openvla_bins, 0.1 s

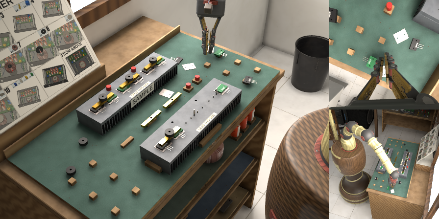R 150 -214 1495, -1 85 52, -99 -10 14, 4. Base. Camera 890, -2 -74 -67

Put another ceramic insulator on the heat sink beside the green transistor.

128 130 130 128 128 128 13 128 128 128
